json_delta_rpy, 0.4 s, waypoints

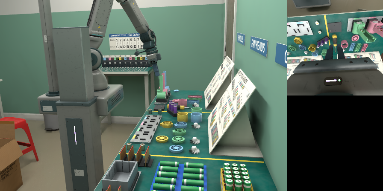R 281 -305 1012, 0 -23 -97, 100 2 0, 13. Base. Camera -1285 -548 1285, 95 20 -24, 20 -98 -4

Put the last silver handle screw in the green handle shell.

{"arm": {"position": {"x": -25.8, "y": -10.9, "z": -154.7}, "rotation": {"roll": 0.4, "pitch": 0.3, "yaw": 1.2}}, "base": {"forward": 0.1, "left": -0.1, "turn_left": 0.0}}
